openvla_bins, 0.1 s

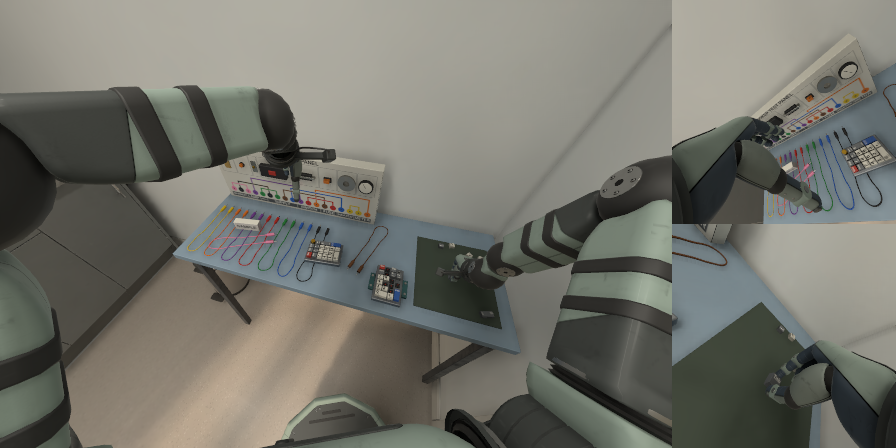R 364 161 695, 0 68 74, 39 -68 62, 4, tips 12 28 105, 13 52 106, 6 37 58, -8 35 51. L -94 -94 529, 0 68 73, 13 73 -68, 81, tips 13 10 103, 18 -89 104, 3 -89 105, -11 -90 102. Base. Camera 684, 0 -68 -73

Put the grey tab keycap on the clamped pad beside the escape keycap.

109 124 132 128 126 126 0 128 128 128 128 128 128 128 128 128 128 128 128 128 128 128 128 128 128 255 128 128 128 128 128 128 128 128 128 128 128 128 128 128 128
